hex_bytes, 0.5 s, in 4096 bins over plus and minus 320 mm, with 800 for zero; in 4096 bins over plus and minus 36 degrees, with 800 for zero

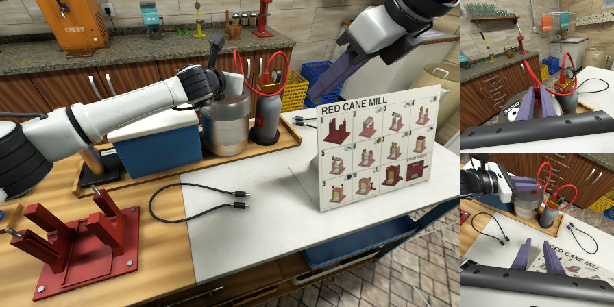R 191 191 392, -21 86 46, 84 -8 54, 33. L 16 259 601, 33 33 89, 94 0 -35, 17. Base. Head -5 44. Camera 525, 0 69 72, 100 0 0

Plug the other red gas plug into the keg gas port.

800800800800800800BEC8077FF7FB800800800FFF800800800800800
